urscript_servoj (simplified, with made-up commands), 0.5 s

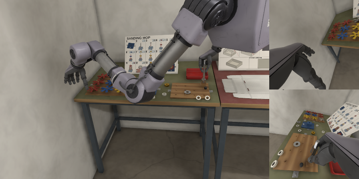R joints -18 39 118 59 -63 0, 360 -308 902, -21 33 -92, 93 35 -8, 0, tips 14 38 124, 21 58 126, 5 44 69, -11 40 61, -27 37 56. L joints 25 25 92 25 -80 1, 592 425 1026, 0 0 -100, -100 0 0, 96, tips 15 12 123, 26 -105 124, 5 -106 125, -16 -106 122, -40 -102 103. Torso joints 553. Base. Camera -353 819 1494, 70 -54 -47, -65 -75 -10
right: servoj([-0.3104, 0.6768, 2.0513, 1.0268, -1.0935, 0.0025])
right: rq_move(255)
right: set_thumb([0.014, 0.038, 0.124])
right: set_index([0.021, 0.058, 0.126])
right: set_middle([0.005, 0.044, 0.069])
right: set_ring([-0.011, 0.040, 0.061])
right: set_little([-0.027, 0.037, 0.056])
left: servoj([0.4366, 0.4381, 1.6064, 0.4354, -1.3939, 0.0155])
left: rq_move(0)
left: set_thumb([0.015, 0.012, 0.123])
left: set_index([0.026, -0.105, 0.124])
left: set_middle([0.005, -0.106, 0.125])
left: set_ring([-0.016, -0.106, 0.122])
left: set_little([-0.040, -0.102, 0.103])
set_torso([0.553])
set_base([0.000, 0.000, 0.0000])

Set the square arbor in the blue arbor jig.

right: servoj([-0.1190, 0.4694, 2.0519, 0.8844, -1.3401, 0.0274])
right: set_thumb([0.017, 0.050, 0.120])
right: set_index([0.020, 0.045, 0.121])
right: set_middle([0.005, 0.044, 0.064])
right: set_ring([-0.011, 0.041, 0.057])
right: set_little([-0.027, 0.039, 0.052])
left: servoj([0.4389, 0.4381, 1.6039, 0.4350, -1.3933, 0.0141])
set_base([0.000, 0.000, 0.0001])
